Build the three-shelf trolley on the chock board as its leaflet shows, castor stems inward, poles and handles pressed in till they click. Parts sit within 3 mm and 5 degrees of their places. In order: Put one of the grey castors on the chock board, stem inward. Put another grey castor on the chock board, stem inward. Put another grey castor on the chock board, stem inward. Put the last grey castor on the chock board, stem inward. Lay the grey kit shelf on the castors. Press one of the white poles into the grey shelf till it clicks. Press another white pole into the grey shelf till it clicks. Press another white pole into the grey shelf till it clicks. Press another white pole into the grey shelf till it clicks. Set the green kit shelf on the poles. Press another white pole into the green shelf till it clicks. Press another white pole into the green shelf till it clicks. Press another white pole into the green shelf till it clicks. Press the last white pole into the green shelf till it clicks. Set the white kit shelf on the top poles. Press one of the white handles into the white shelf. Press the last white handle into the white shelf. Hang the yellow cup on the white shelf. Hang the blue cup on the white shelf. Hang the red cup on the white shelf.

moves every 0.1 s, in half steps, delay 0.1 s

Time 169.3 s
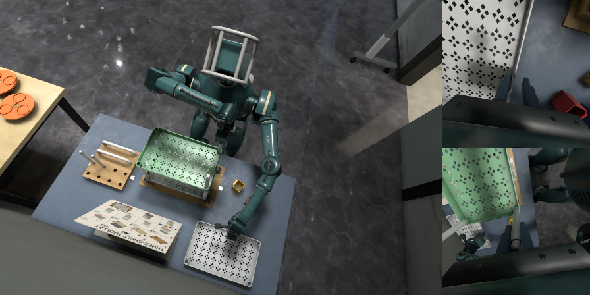C565 R522729361501600499530500595016e454677396 L545815272500600500529500596026e580738334

R499500497
R499500497
R500502500
hold
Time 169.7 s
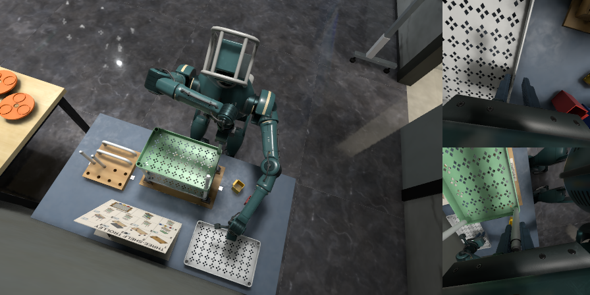C565 R522728361500600499530500595016e454677396 L545815272500600500529500596026e580738334

hold
hold
R500502500500500500526
hold
hold
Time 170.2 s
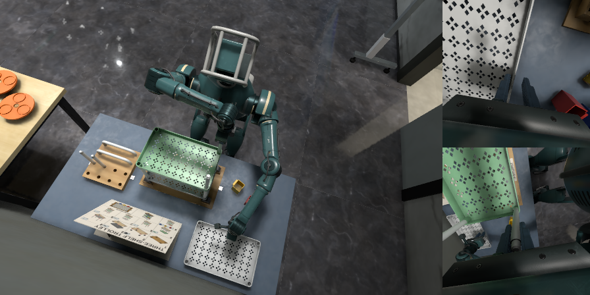C565 R522729361500600500530500595022e455677395 L545815272500600500529500596026e580738334

hold
hold
hold
R500498500
R499484502
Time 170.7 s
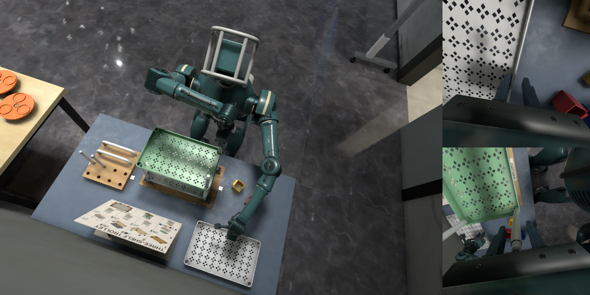C565 R522729361500600500530500595042e454677395 L545815272500600500529500596026e580738334

R499466502
R500446500
R500432500e518484514
R493440501e512484516
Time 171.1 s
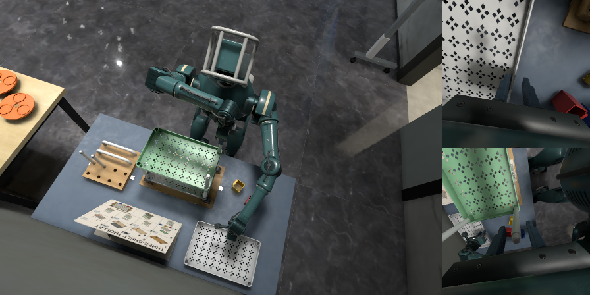C565 R522720361500600500530500595042e456675397 L545815272500600500529500596026e580738334

R486460501500502500500e498490512
R458484503500506500500e470496514
R429500505502510501500e440502520
R402516509502512501500e415508527
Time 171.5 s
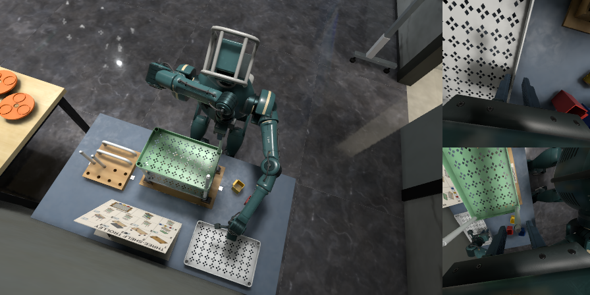C565 R515713362500600500533500594042e450674401 L545815272500600500529500596026e580738334

R384526509500516500500e402516534
R378532508500516500500e400526539
R377536505502516501500e406532541
R379538501502518501500e415536541
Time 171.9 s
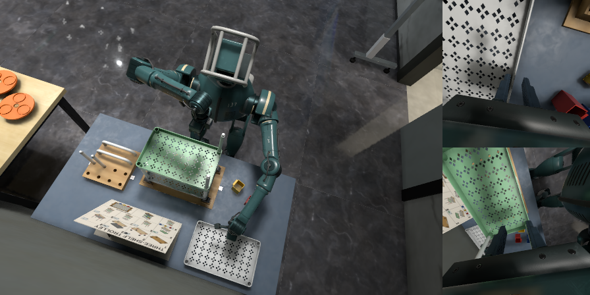C565 R491718364501600500543500590042e429679409 L545815272500600500529500596026e580738334

R380540500502518501500e420540544
R381542498502516501500e427544543
R381542498499516502500e434546544
R382544496499518502500e441548543
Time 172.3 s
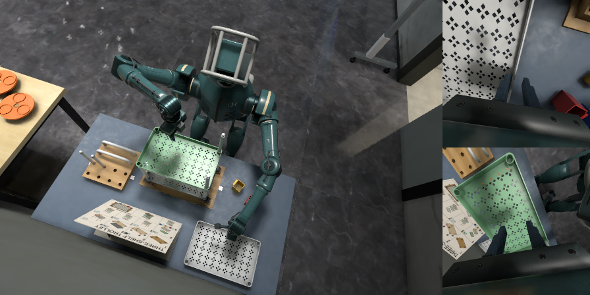C565 R464727363501600501554499584042e412688419 L545815272500600500529500596026e580738334

R380546495502518501500e449550541
R381546493502516501500e456548540
R382546492499516502500e462546537
R382546492499518502500e469544533
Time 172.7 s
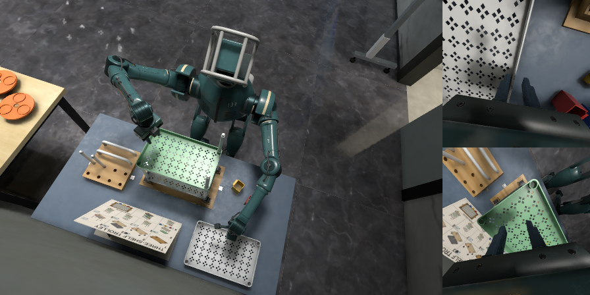C565 R439737363501600501565498576042e402699428 L545815272500600500529500596026e580738334

R382548492499518502500e473542529
R382548492499516502500e479538523
R383548490499516502500e483534518
R385550491499518502500e487530511
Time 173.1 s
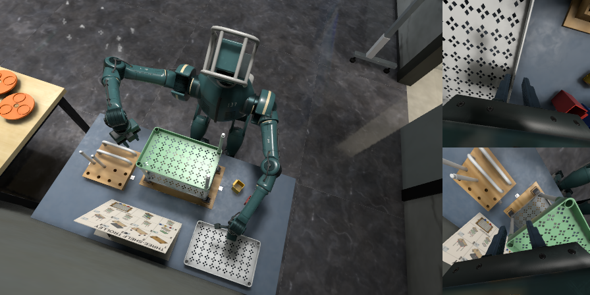C565 R413748361501600501574499567042e397708433 L545815272500600500529500596026e580738334

R385552491499518502500
R385552491499516502500
R386554489499516502500
R388558490499516502500
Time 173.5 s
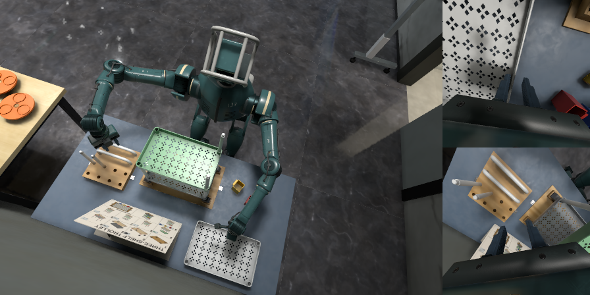C565 R388759360501600501582499558042e395714433 L545815272500600500529500596026e580738334

R390562489499516502500e503514470
R403568491499514502500
R421572492499512502500
R449576493
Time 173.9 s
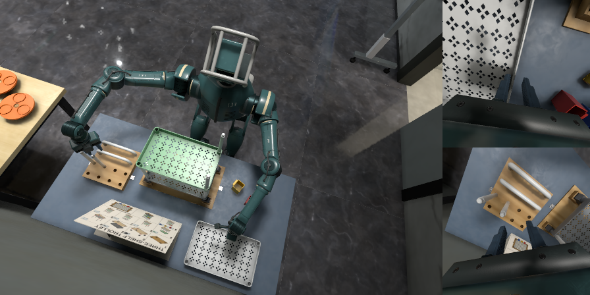C565 R366774359501600501588499548042e396719426 L545815272500600500529500596026e580738334

R477576492
R495572493
R500568496497502501500
R501558498
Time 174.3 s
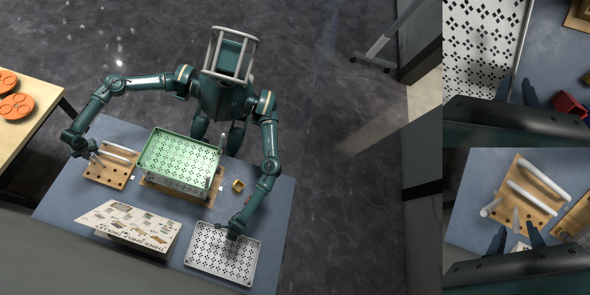C565 R361790358501600501588499547042e395725423 L545815272500600500529500596026e580738334

R500546500e500512496
R501526498e501504494
hold
hold
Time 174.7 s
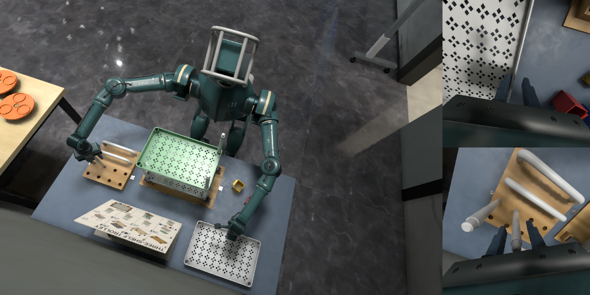C565 R361798358501600500589499546042e395727423 L545815272500600500529500596026e580738334

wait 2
R500500500500500500460
R500500500500500500460
R500500500500500500460
hold
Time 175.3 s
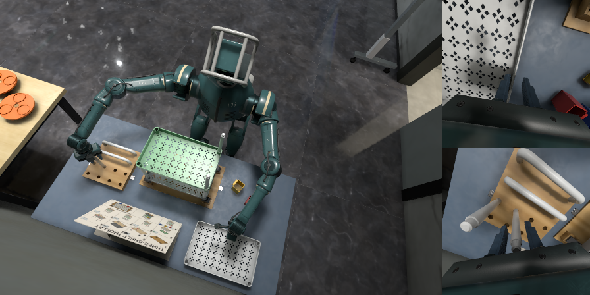C565 R361798358500600500589499546027e395727423 L545815272500600500529500596026e580738334

hold
hold
hold
hold
R500484500
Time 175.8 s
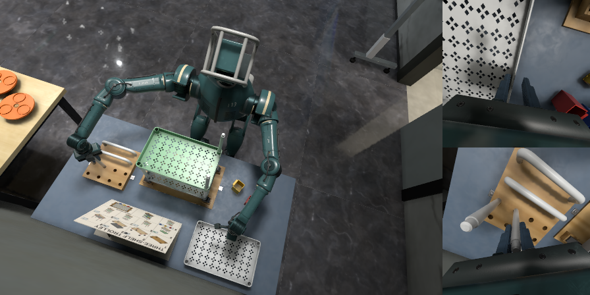C565 R361798358500600500589499546016e395727423 L545815272500600500529500596026e580738334

R500466500
R500450500
R502442501
R509424496
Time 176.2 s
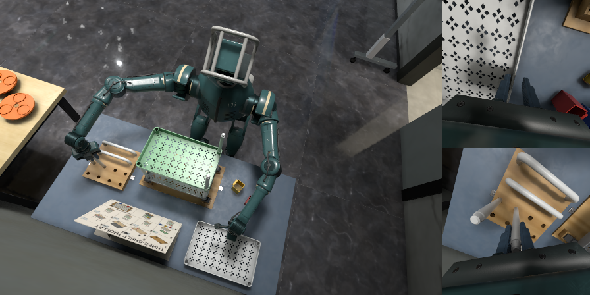C565 R361790358500600500589500546016e395724424 L545815272500600500529500596026e580738334

R520410492e505462503
R540400489e507456504
R557400487e507458504
R568402484e509462500
